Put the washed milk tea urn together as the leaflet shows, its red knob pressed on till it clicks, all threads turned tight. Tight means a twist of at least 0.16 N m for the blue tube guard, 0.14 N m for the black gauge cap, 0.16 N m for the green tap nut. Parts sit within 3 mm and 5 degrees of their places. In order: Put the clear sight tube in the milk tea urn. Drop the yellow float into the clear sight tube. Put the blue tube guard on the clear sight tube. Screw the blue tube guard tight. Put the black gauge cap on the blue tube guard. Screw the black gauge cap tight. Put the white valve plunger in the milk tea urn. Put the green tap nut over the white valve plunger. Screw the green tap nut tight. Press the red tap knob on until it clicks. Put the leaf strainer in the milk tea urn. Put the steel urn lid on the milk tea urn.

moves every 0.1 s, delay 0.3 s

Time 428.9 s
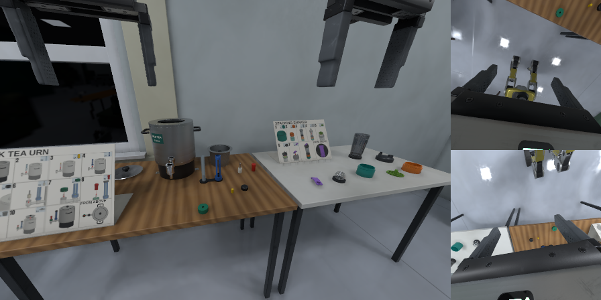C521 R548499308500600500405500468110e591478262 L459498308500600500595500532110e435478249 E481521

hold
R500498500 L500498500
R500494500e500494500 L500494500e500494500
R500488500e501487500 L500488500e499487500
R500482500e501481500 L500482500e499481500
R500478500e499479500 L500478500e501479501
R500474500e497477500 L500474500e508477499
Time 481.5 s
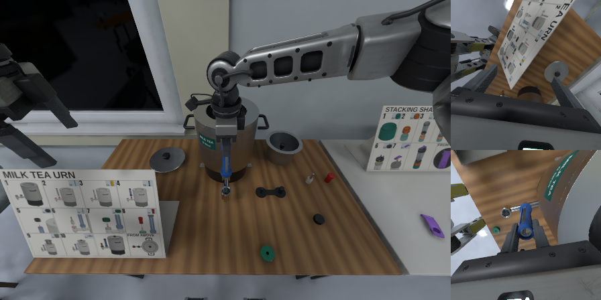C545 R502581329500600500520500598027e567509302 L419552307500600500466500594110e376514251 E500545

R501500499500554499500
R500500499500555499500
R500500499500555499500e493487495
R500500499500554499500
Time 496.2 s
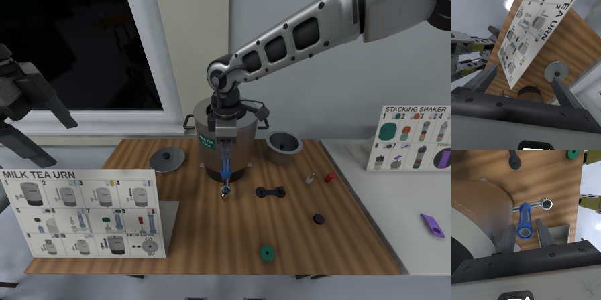C545 R502582328499600500501500400040e557493295 L419552307500600500466500594110e376514251 E500545

R502477499
R516474492500496500500
R532476485500490500515
R547485480499483500500
R556496477499476500500
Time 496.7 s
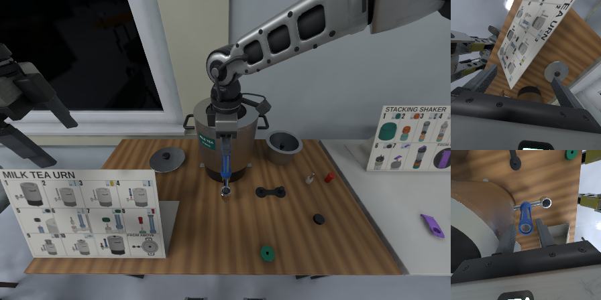C545 R503575328499600500501500400040e561489292 L419552307500600500466500594110e376514251 E500545

R559508477499473500500e562509483
R558516478500472500500e565525485
R556524481500472499500e563538485
R554530483500472499500e558545482
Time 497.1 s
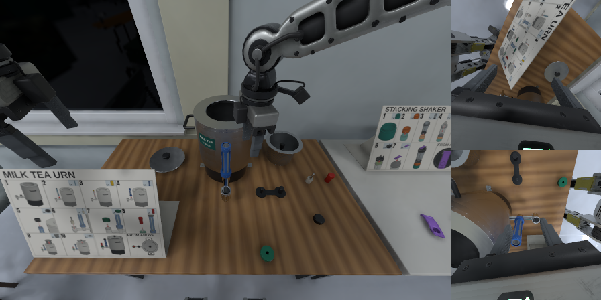C545 R524570319499600500529500404055e585487285 L419552307500600500466500594110e376514251 E500545

R551536484499472499500e552549479
R549540486499472499500e545550475
R546544488500473499500e537549472
R543547489500473499500e529541471
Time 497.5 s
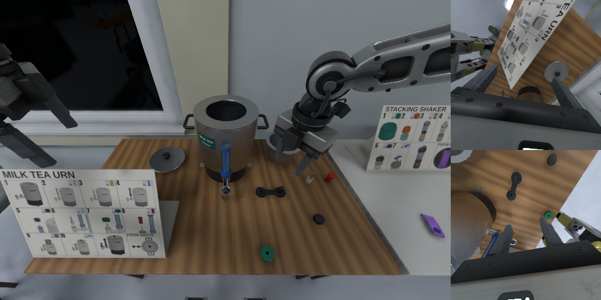C545 R548581311499600500566501425055e610506276 L419552307500600500466500594110e376513251 E500545

R540549491500472500500e521535472
R538551493500472500500e515530476
R536553493500473500500e511525480
R533553495501474500500e506522486 Le500500500
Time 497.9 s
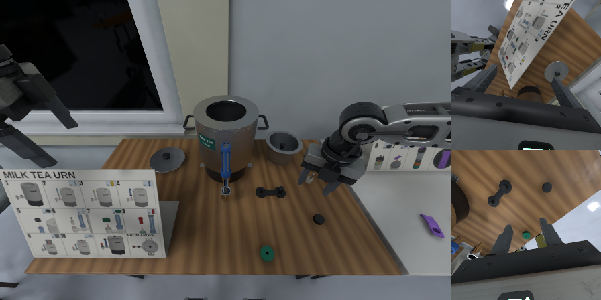C545 R567601306500600499591500458055e623525264 L419553307500600500466500594110e375514251 E500545

R528549496501483499500e502520493
R522543497
R514533499500499500500
R507522500
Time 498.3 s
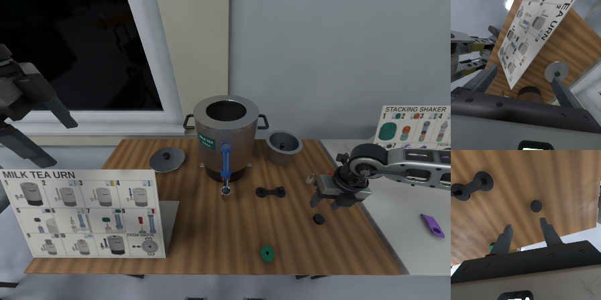C545 R581621303500600499600500493055e626533259 L419552307500600500466500594110e376514251 E500545

R502511500
R500503500
hold
hold
